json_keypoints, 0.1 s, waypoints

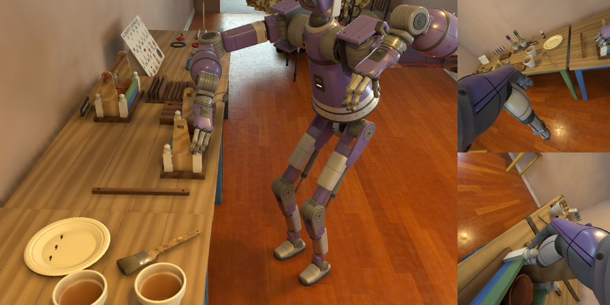R 603 15 913, 35 -7 -93, 37 93 6, 13, tips 14 37 125, 22 65 126, 4 65 125, -13 74 122. L 342 442 1192, 0 0 -100, -100 0 0, 96, tips 15 12 123, 21 -106 124, 4 -106 125, -13 -107 122. Base. Camera 1213 1106 1663, -48 -70 -53, -83 55 1
{"right": {"points": [560.9, 23.9, 1024.9, 596.5, -0.3, 911.7, 608.5, 30.3, 913.8], "thumb": [13.7, 37.0, 125.2], "index": [22.5, 64.8, 125.7], "middle": [3.6, 65.2, 124.9], "ring": [-12.5, 73.6, 121.9]}, "left": {"points": [342.4, 442.0, 1312.2, 284.2, 441.8, 1192.3, 400.2, 441.8, 1192.1], "thumb": [15.1, 12.0, 123.1], "index": [21.1, -105.7, 124.2], "middle": [4.0, -106.2, 125.3], "ring": [-12.5, -106.9, 121.5]}, "base": [0.0, 0.0, 0.000]}

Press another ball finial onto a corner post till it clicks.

{"right": {"points": [561.9, 25.7, 1023.3, 594.3, -6.5, 910.0, 611.1, 36.3, 912.0], "thumb": [13.2, 26.9, 124.1], "index": [21.4, 70.1, 124.6], "middle": [4.1, 71.6, 123.8], "ring": [-12.5, 73.1, 121.8]}, "left": {"points": [341.7, 441.6, 1312.5, 283.7, 441.5, 1192.6, 399.7, 441.6, 1192.5]}, "base": [-0.4, -0.4, 0.000]}
